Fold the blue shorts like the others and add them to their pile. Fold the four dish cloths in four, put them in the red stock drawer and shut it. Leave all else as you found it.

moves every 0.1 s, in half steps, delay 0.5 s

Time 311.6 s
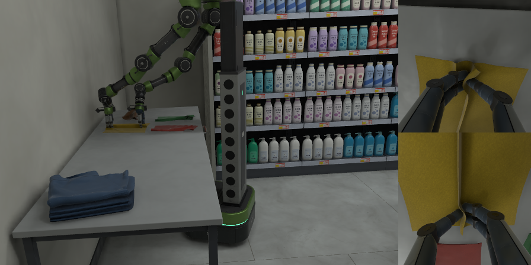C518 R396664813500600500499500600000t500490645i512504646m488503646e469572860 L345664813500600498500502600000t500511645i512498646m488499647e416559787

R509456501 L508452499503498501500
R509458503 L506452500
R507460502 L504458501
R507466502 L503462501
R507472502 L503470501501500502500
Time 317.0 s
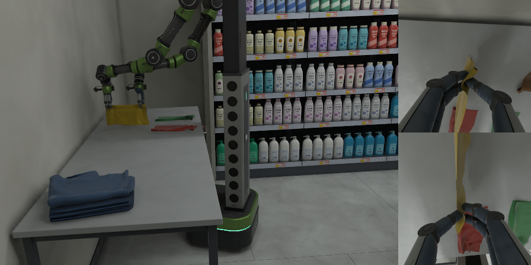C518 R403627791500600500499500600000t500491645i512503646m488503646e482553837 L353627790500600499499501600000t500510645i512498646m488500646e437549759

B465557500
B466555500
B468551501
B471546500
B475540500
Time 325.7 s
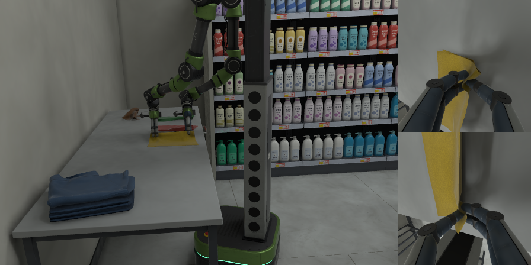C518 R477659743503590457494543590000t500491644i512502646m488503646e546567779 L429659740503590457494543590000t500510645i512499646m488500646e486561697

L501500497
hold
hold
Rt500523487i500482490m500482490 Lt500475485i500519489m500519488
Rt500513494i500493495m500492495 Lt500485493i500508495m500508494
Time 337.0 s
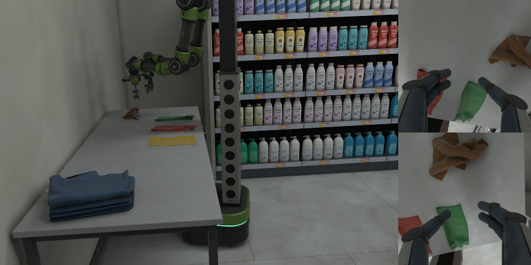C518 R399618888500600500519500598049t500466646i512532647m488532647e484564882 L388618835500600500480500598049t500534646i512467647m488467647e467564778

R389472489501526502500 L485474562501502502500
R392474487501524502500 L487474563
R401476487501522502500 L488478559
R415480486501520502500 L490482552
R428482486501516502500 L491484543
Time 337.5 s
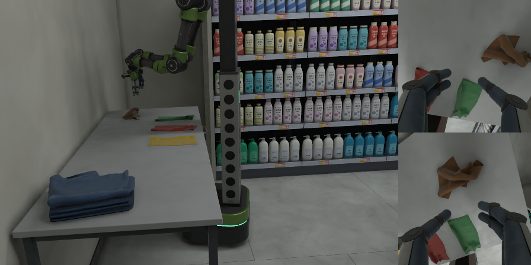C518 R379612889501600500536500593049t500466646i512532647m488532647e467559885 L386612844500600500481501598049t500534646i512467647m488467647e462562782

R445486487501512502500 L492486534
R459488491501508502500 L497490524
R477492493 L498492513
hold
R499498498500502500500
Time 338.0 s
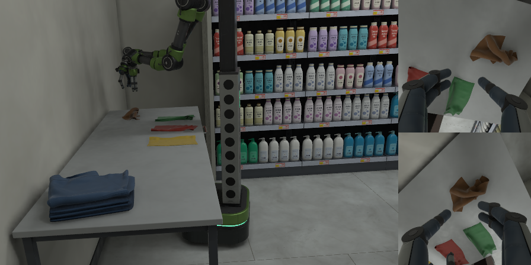C518 R358608887501600500551500586049t500466646i512532647m488532647e451549885 L382608856500600499481500598049t500534646i512467647m488467647e456558789

hold
R502498499
hold
R501500497 L502502499
R501510497e496510501 L502512499e494510502
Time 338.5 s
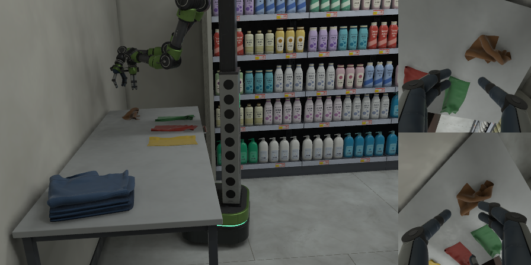C518 R351607885500600500555500584049t500466646i512532647m488532647e446546885 L381607860500600500481500598049t500534646i512467647m488467647e455557791

R501526497e496526501 L502528499e494526502
R504544499e496542501 L504544499e494542502
R502558499e496548501 L502558499e496550501
R502564499e494550502 L501564497e496552501
R502562499e494550502 L501562497e496552501
R504556499e496550501 L501556497e496552501
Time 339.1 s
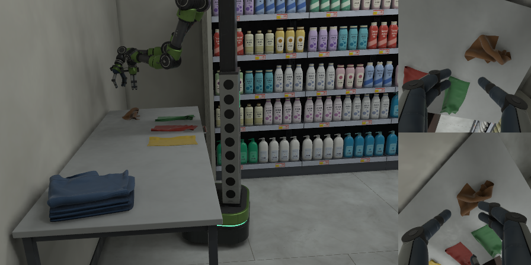C518 R351608885500600500555500583049t500466646i512532647m488532647e446547885 L381608860500600500481500598049t500534646i512467647m488467647e455559791

R503552497e496550501 L504552499e496552501
R503550497e496550501 L504550499e496552501
R501548497e496550501 L502548499e494552502
R502550499e496552501 L501552497e494552502
R502552499e496552501 L501552497e494552502
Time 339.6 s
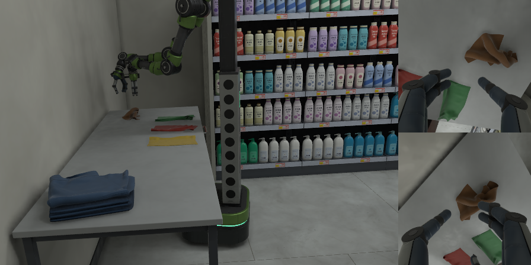C518 R351620885500600500555500583049t500466646i512532647m488532647e446558885 L381620860500600500481500598049t500534646i512467647m488467647e455570791

R502552499e496552501 L501552497e496552501
R502544499e496552501 L502544499e494552502
R501532497e496544501 L502532499e494544502
hold
hold
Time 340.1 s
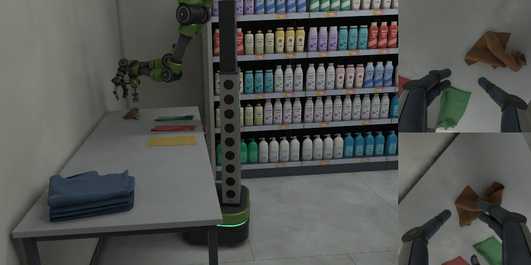C518 R351631885500600500555500583049t500466646i512532647m488532647e446569885 L381631860500600500481500598049t500534646i512467647m488467647e455581791

hold
R504498499
hold
hold
R504506501
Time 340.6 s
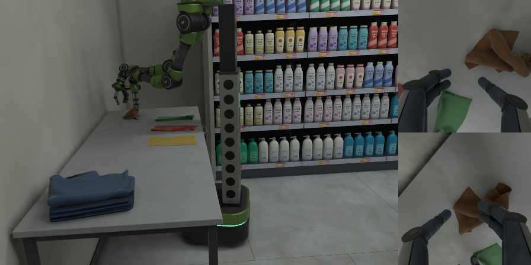C518 R351638885500600500555500583049t500466646i512532647m488532647e446577885 L381638860500600500481500598049t500534646i512467647m488467647e454589792

R507516502t500501500i500499500m500499500
R512530504
R513540506500502500500
R515552508t500505499i500497499m500497499
R515562508499504503500t500502500i500498500m500498500
R513570506t500505499i500496500m500497500
R509572503t500499500i500499500m500499500
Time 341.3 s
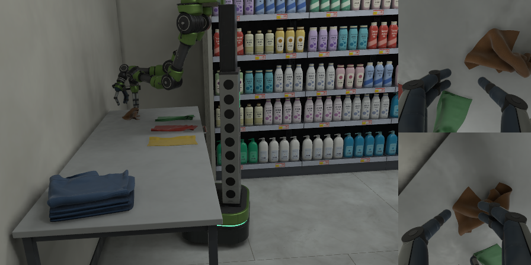C518 R351640885500600500555500583048t500467646i512532647m488532647e446578885 L381638860500600500481500598049t500534646i512467647m488467647e454589792

R507566502t500499500
R504558501
R504544499
R504532499
R503518497
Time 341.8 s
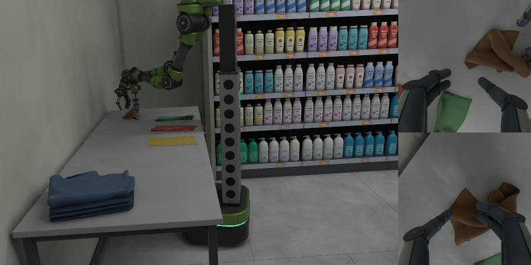C518 R353652887500600499557501582041t500471645i512529647m488529646e447578886 L381638860500600500481500598049t500534646i512467647m488467647e454589791

hold
hold
hold
hold
hold
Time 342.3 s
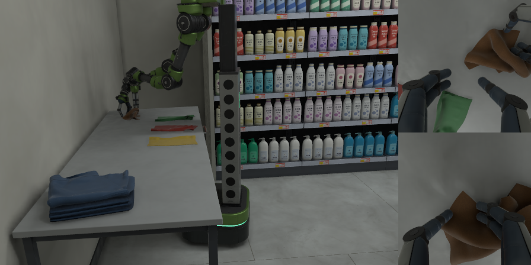C518 R354663888500600499557501582043t500469645i512529646m488529646e443575887 L381638860500600500481500598049t500534646i512467647m488467647e454589791

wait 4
R504500499
R503502497
R501502497
R501502497
R502502499
Rm500500501
R504504499
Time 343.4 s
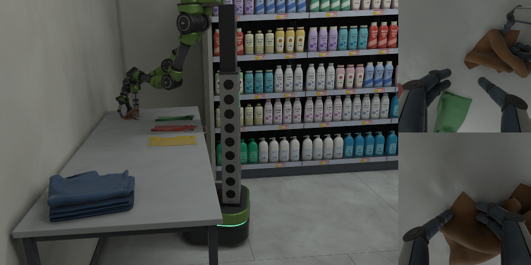C518 R354664887500600499557501582043t500469645i512529646m488529646e443575887 L381638860500600500481500598049t500534646i512467647m488467647e454589791

hold
hold
Rm500501501
hold
Rt500501500
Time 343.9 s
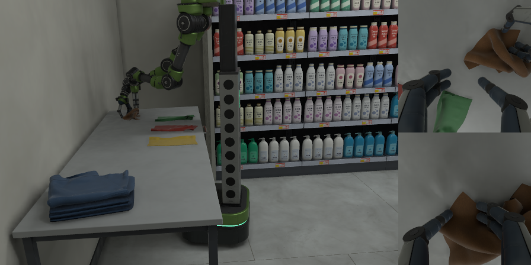C518 R354664887500600499557501582043t500469645i512529646m488529646e442574887 L382638860500600500481500598049t500534646i512467647m488467647e454589792

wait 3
R504504499502500499500
Rt500505500i500495500m500496500
Rm500495500
hold
Rt500505500i500495500m500495500
Rt500505500i500495500m500496500
Rm500496500
Rt500504500i500495500m500496500
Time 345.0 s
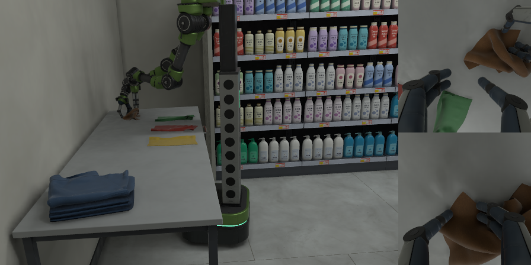C518 R354664887500600500557500582039t500471645i512527646m488529646e442574887 L381638860500600500481500598049t500534646i512467647m488467647e454589792

Rt500504500i500495500m500496500
Rt500504500m500496500
Rt500504500i500495500m500496500
R504504501t500503501i500495500
Rt500503501i500495500m500497501
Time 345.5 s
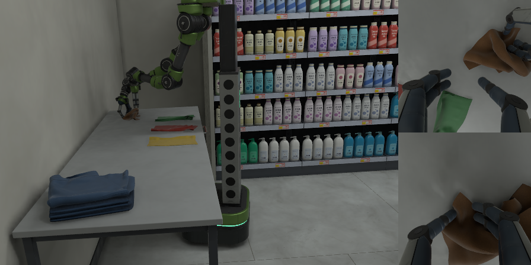C518 R353664887500600500557500582027t500478645i512521646m488523646e442574887 L381638860500600500481500598049t500534646i512467647m488467647e454589792

Rt500503501i500495500m500497501
Rt500504500i500495500m500496500
Rt500505500i500495500m500496500
Ri500495500m500496500
Rt500504501i500495500m500496501
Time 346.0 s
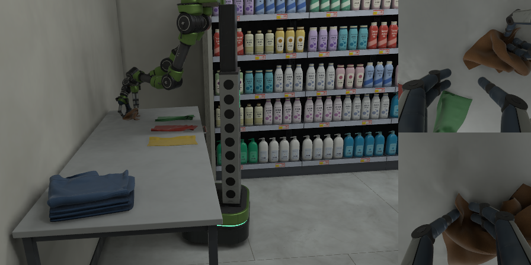C518 R353664887500600500557500582015t500483645i512514647m488517646e442574887 L381638860500600500481500598049t500534646i512467647m488467647e454589792

Rt500504501i500495500m500496501
Rt500504501i500495500m500496501
R506504498t500505500i500494500m500495500
Rt500500499i500494499m500495500
Rm500494500
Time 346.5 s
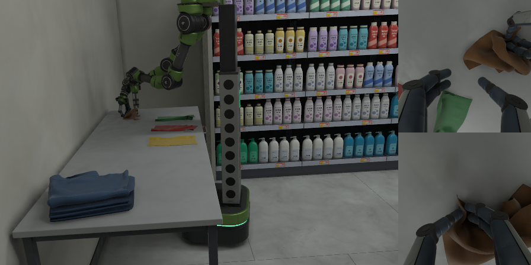C518 R353664887500600500557500582003t500489645i512508647m488512646e442574887 L381638860500600500481500598049t500534646i512467647m488467647e454589792

Rt500500499i500496498m500494499
R504504499m500494500
Rt500511495i500490495m500493496
Rt500521488i500482490m500485491
Rt500529482i500475486m500479487
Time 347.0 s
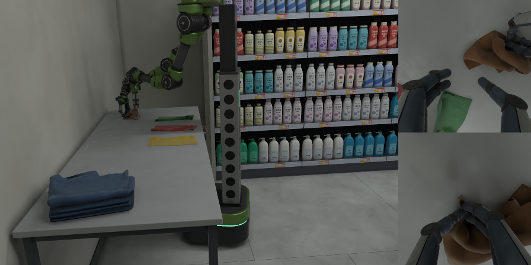C518 R353664887500600500557500582000t500491646i512504648m488506647e442574887 L382638860500600500481500598049t500534646i512467647m488467647e454589792

Ri500476486
hold
hold
hold
hold
R504494499
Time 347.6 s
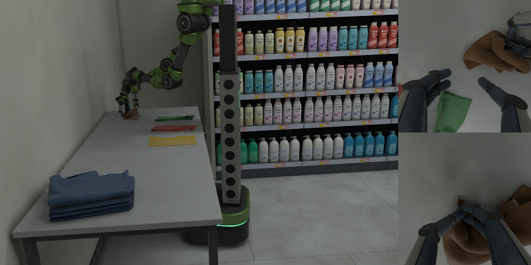C518 R353664887500600500557500582000t500492644i512502646m488503646e442574887 L381638860500600500481500598049t500534646i512467647m488467647e454589792

R504490499
R502482499
R501472497
R499462498500498500500t500527484
R497454497
R493448498500496500500
R491442497498496501500
R485440494500494500500
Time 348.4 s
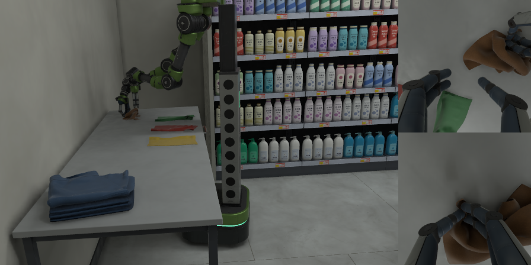C518 R353663887500600500557500582000t500492644i512502646m488503646e443575887 L381638860500600500481500598049t500534646i512467647m488467647e454589792

R483440493500494500500
R478440491500492500500
R473442490500492500500
R472446491500492500500
R472452491500494500500
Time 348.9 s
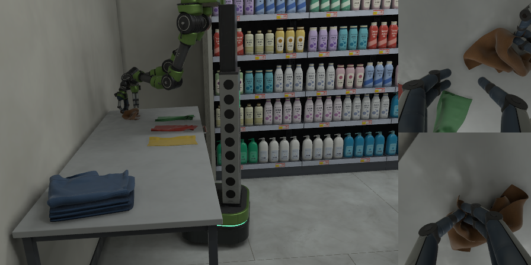C518 R352653887500600500555500583000t500492644i512502646m488503646e445576886 L381638860500600500481500598049t500534646i512467647m488467647e454589791

R473460490500494500500
R478468491
R482474491
R487480494500498500500
hold
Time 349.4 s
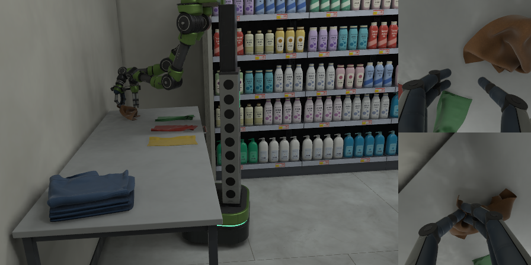C518 R347642885500600500551500586000t500492644i512502646m488503646e440572886 L381638860500600500481500598049t500534646i512467647m488467647e454589792

hold
R501496497
hold
hold
hold
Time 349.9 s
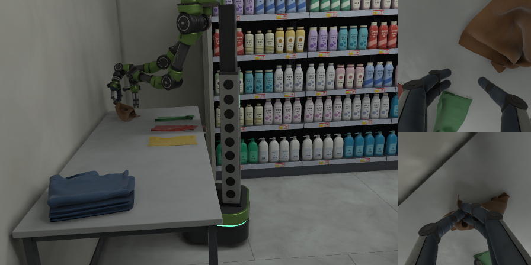C518 R342636884500600500548500587000t500492644i512502646m488503646e435567886 L381638860500600500481500598049t500534646i512467647m488467647e454589791

hold
hold
hold
L499498498500504500500
L497496497500508500500
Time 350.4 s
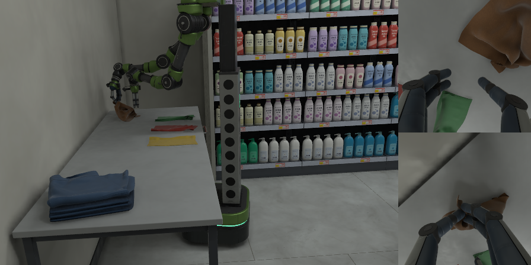C518 R342636884500600500548500588000t500492644i512502646m488503646e435567886 L381638860500600500481500598049t500534646i512467647m488467647e454589791

L494494496500512500500
L490492495502518499500m500501500
L487492494500522500500
L483490493500528500500t500498500i500501500
L480490492500532500500t500499500
L477486493500538500500m500501500
L476486491500540500500i500501500
L473486490500540500500t500499500
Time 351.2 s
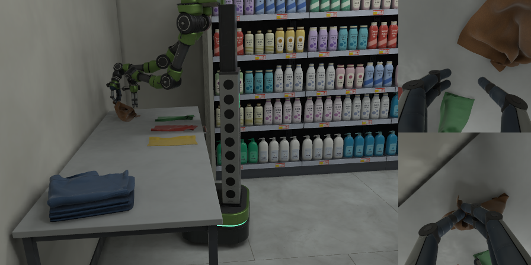C518 R342636884500600500548500588000t500492644i512502646m488503646e435567886 L380637860500600500491500600049t500534646i512467647m488468647e452588792

L475486489500540500500i500501500m500501500
L475486489502542499500
L475486489500542500500t500499500i500502500m500501500
L474486492499542498500i500501500
L474484492500540500500t500495499i500503499m500504499
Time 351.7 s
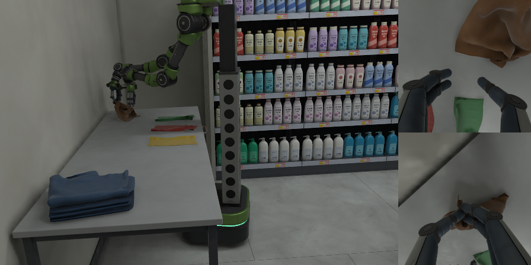C518 R342636884500600500548500588000t500492644i512502646m488503646e435567886 L375635858500600500516500599047t500533646i512468647m488469647e445584794

L474484492500540500500t500499500i500501500m500501500
L478486491500538500500t500499500i500501500m500501500
L480488492500534500500
L483490493500530500500
L485490494500524500500i500501500m500501500
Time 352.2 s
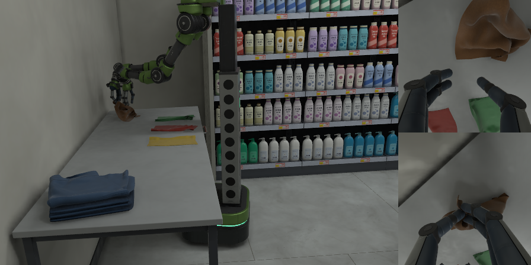C518 R342636884500600500548500588000t500492644i512502646m488503646e435567886 L369633857500600500544500590044t500531646i512470647m488470647e436577797

L490492495500518500500
L494494496500514500500
hold
hold
L501498497
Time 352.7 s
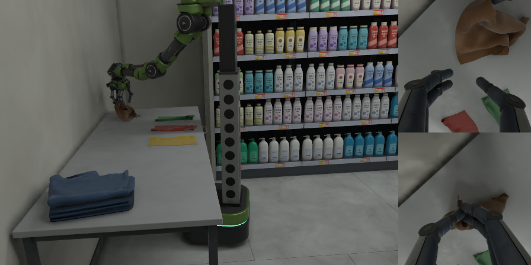C518 R342636884500600500548500588000t500492644i512502646m488503646e435567886 L365631855500600500564500577042t500530646i512471647m488471647e429570800

hold
hold
hold
hold
L503498497
hold
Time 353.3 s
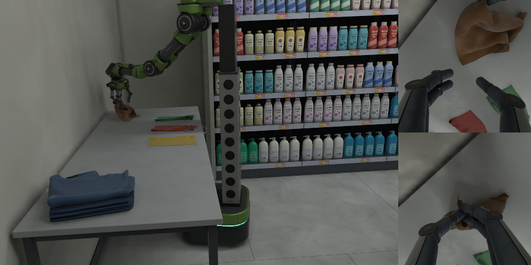C518 R342636884500600500548500588000t500492644i512502646m488503646e435567886 L363630855500600500569500572041t500530646i512472647m488471647e427568800

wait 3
R504496499 L503500497
Re496506501 L503508497e492502503
Re498516501 L501516497e492512503
Re498528501 L501524497e492522503
R501496497e498534501 L502532499e492530503
Re498540501 L502538499e494536502
Re496544501 L504544499e494542502
Re496546501 L503548497e494544502
Re494546502 L503550497e494546502
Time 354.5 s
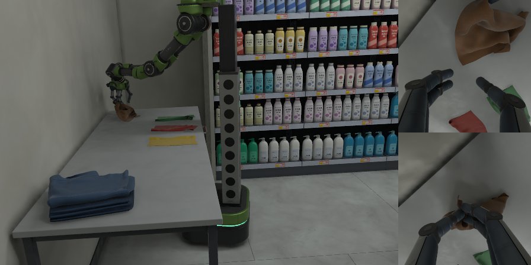C518 R342636884500600500548500588000t500492644i512502646m488503646e436570886 L363632855500600500569500572041t500530646i512472647m488471647e427571800

Re494546502 L503552497e494546502
Re492544503 L502552499e494546502
Re492544501 L502548499e494546502
R502498499e490540501 L502544499e494542502
Re490534501 L503538497e494536502
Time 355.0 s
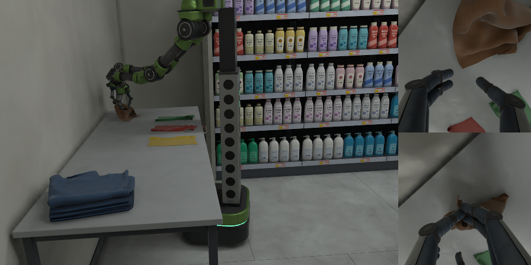C518 R342636884500600500548500588000t500492644i512502646m488503646e436580886 L363641855500600500569500572041t500530646i512472646m488471647e427580800

Re492526501 L503532497e494528502
Re492518501 L503524497e494520502
L504516499e494512502
hold
L502502499
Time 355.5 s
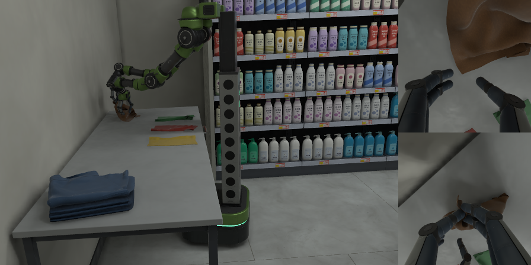C518 R342636884500600500548500588000t500492644i512502646m488503646e436590886 L363652855500600500569500572041t500530646i512472647m488471647e427590800

hold
hold
hold
L502502499
L501506502500502500500
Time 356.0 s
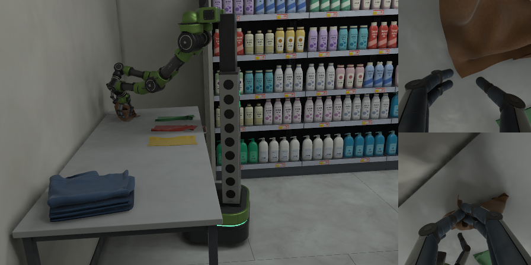C518 R342636884500600500548500588000t500492644i512502646m488503646e435593886 L363656855500600500569500572041t500530646i512472647m488471647e427594800

L501512504
L499516504
L498518507500502500500
L498520507500504500500
L499520509
L498520507
L498516507502502499500
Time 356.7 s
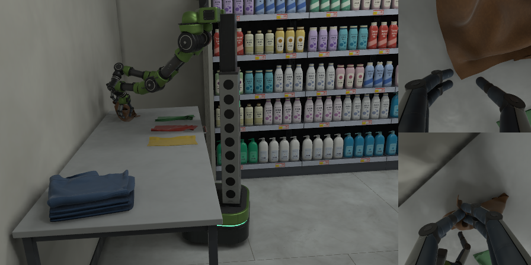C518 R342636884500600500548500588000t500492644i512502646m488503646e435593886 L363657856500600500569500572041t500530646i512472647m488471647e426593801

L501512504
hold
L502502499
hold
hold
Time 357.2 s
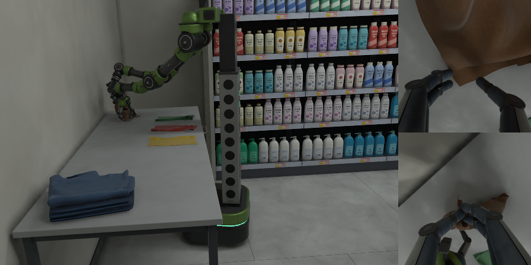C518 R342636884500600500548500588000t500492644i512502646m488503646e435593886 L362662857500600500571500571041t500530646i512472647m488471647e423588803

hold
hold
L504498499
L504502499
L504504499
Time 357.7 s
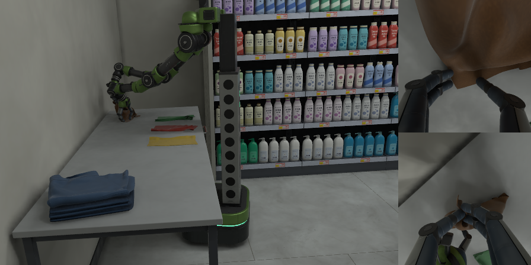C518 R342636884500600500548500588000t500492644i512502646m488503646e435593886 L362663858501600500571499570041t500530646i512472647m488471647e422586804

L503506497
L503508497
L505506496
hold
L505504496i500499501
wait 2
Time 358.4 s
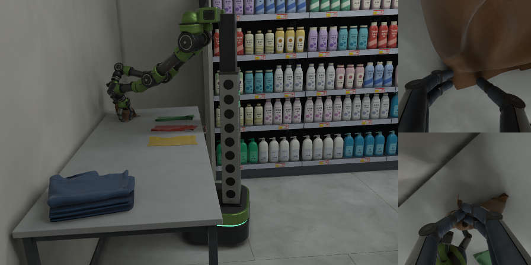C518 R342636884500600500548500588000t500492644i512502646m488503646e435593886 L362664858501600500571499570041t500530646i512472646m488471647e422586804

hold
hold
hold
L505506496498500501500
Lt500495500i500504501m500505500
L505504496
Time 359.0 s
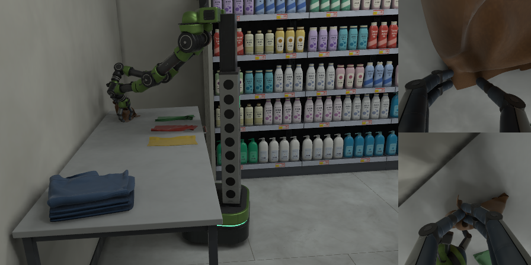C518 R342636884500600500548500588000t500492644i512502646m488503646e435593886 L362664858500600500571499570041t500530646i512472646m488471647e422586804

Li500505500m500505500
Lt500495500i500506500m500505500
Lt500495500m500505500
Lt500495500i500505500m500505500
Lt500495500i500505500m500505500
Lt500496500i500505500m500505500
Lt500496500i500504500m500505500
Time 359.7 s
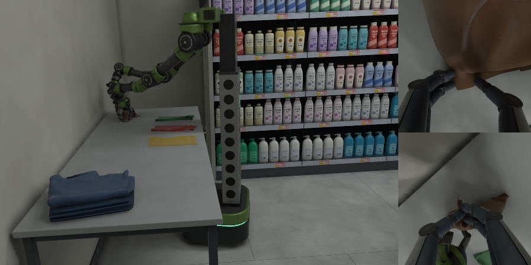C518 R342636884500600500548500588000t500492644i512502646m488503646e435593886 L361664858500600500571500570031t500525645i512476647m488477647e422586804

L505506496t500496500i500504500m500505500
Lt500496501i500504501m500505500
L505504496t500496501i500504501m500505500
Lt500496501i500504501m500505500
Lt500495500i500505500m500505500
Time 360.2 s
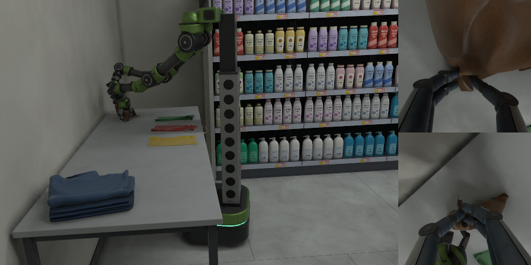C518 R342636884500600500548500588000t500492644i512502646m488503646e435593886 L362664858500600500571500570017t500518645i512484646m488484647e422586804

Lt500495500i500505500m500505500
Lt500495500i500505500m500506500
Lt500496500i500505500m500506500
Li500505500m500507499
Lt500500499i500505500m500507499
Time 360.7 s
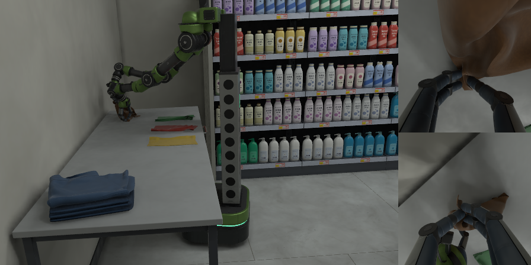C518 R342636884500600500548500588000t500492644i512502646m488503646e435593886 L362664858500600500571500570005t500512645i512489647m488490647e422586804

Li500506500m500503499
Lt500488495i500508496m500511495
Lt500477488i500515491m500519490
L508504497t500469482i500520487m500525486
hold
Lt500472483m500524486
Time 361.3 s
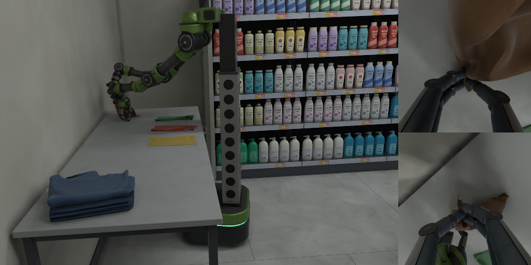C518 R342636884500600500548500588000t500492644i512502646m488503646e435593886 L361664858500600500571500570000t500510646i512496647m488494648e422586804

L505506496
hold
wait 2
L507500496
L509492495
R503498497 L513482494500498500500
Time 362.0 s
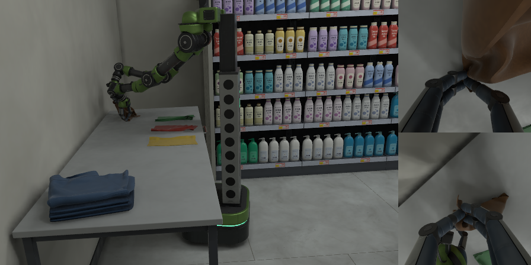C518 R342636884500600500548500588000t500492644i512502646m488503646e435593886 L361664858500600499571500570000t500507644i512497646m488496647e422586804

R505498496 L513470496503496501500
R508498493 L519460494503494501500
R510498492 L523454492503492501500
R510498492500502500500 L530450490506490506500
R510502492500506500500 L538450487511492513500
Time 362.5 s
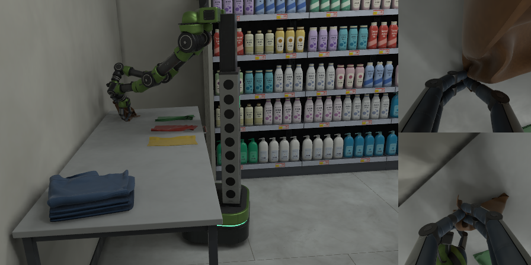C518 R342636884500600500548500588000t500492644i512502646m488503646e435593886 L362664858500600499571500570000t500506644i512497646m488497647e423588804

R513504494500510500500 L546452487516492518500
R516508492501510502500 L554454484518492521500
R516510492501510502500 L561456482520492523500
R518514492501510502500 L567460480518492523500
R516516492500510500500 L565466480518492521500
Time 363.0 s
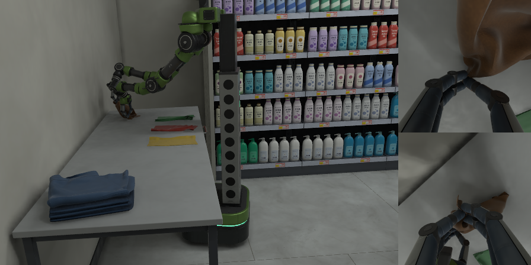C518 R343636883500600500549500587000t500492644i512502646m488503646e436594886 L366655857498600502567500574000t500506644i512497646m488497647e432599799

R516516492500510500500 L563472481516492518500
R515516495 L556478484514494516500
R513514496502506499500 L550484485511496513500
R509510497 L540490489508496510500
R509508497500504500500 L531494492507498508500
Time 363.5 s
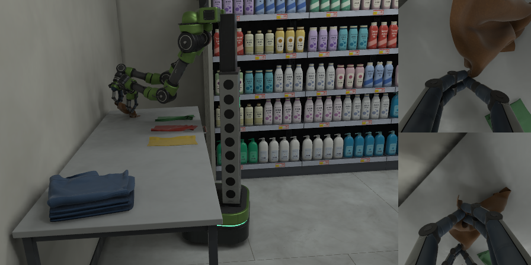C518 R346638882499600500555500584000t500492644i512502646m488503646e441599884 L377646854482597514563501577000t500506644i512497646m488497647e450613789

L520496496
hold
hold
hold
hold
